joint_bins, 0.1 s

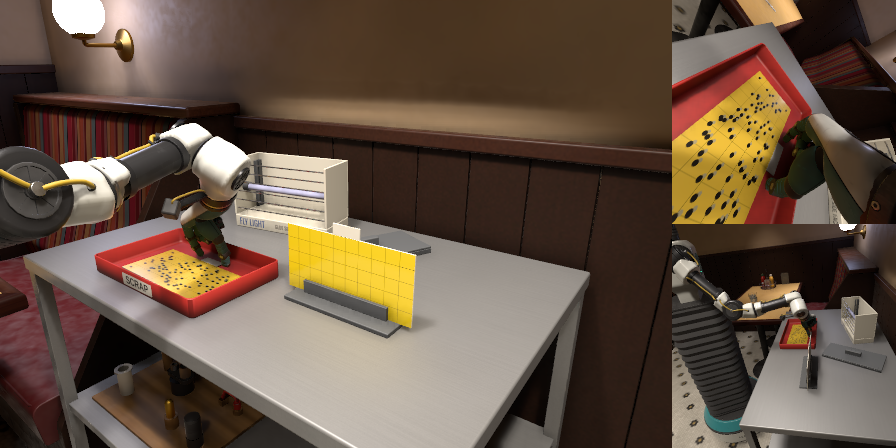R joints 32 21 64 50 -73 -80, 577 -330 20, 24 -11 -97, 45 89 1, 42, tips 16 8 124, 15 85 126, 6 44 74, -10 40 65, -21 40 59. Torso joints 451. Base. Camera -201 -737 367, 93 19 -32, 20 -98 -2

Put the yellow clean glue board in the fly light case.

127 129 135 128 124 133 111 128 128 128 128 128 128 128 128 128 128 128 128 128 128 128 128 128 128 128
